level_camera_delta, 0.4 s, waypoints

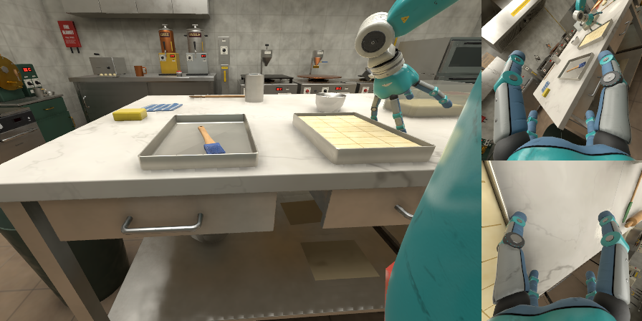R 417 122 508, 63 78 4, 59 -44 -68, 126, tips 0 -71 124, 73 0 123, 0 73 123, -71 0 124. L -328 -42 29, 55 7 83, 83 2 -56, 126, tips 0 73 123, 73 0 123, 0 -73 123, -73 0 123. Camera 185, 0 45 89, 100 0 0

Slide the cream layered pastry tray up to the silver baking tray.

R440504501500500501500t500497498i499500500m500500500r494500496 L499500501
